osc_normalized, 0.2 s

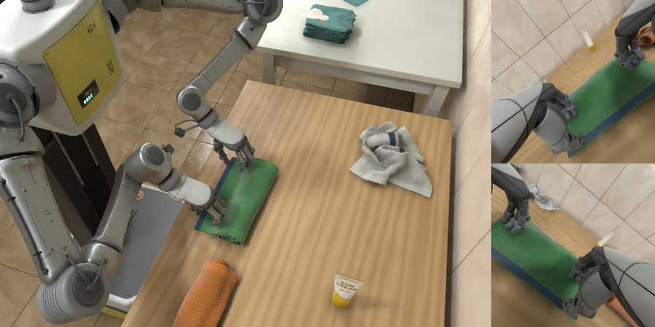R 434 -105 39, 13 0 -99, 99 0 13, 40, tips 14 23 134, 25 79 135, 6 79 135, -11 80 132. L 445 79 39, 13 -2 -99, -98 13 -13, 38, tips 14 -24 134, 24 -78 136, 6 -78 135, -11 -79 131. Base. Camera 742 -630 990, -22 59 -78, 95 32 -3

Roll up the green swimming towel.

[0.004, 0.000, 0.057, 0.004, 0.055, 0.001, -0.13, -0.010, -0.040, 0.000, 0.000, 0.042, 0.000, 0.000, 0.047, 0.000, 0.000, 0.046, 0.000, 0.006, 0.003, 0.056, 0.002, 0.041, 0.001, -0.09, -0.009, 0.042, 0.000, 0.000, -0.049, 0.000, 0.000, -0.042, 0.000, 0.000, -0.041, 0.000, 0.000, 0.000, 0.000]
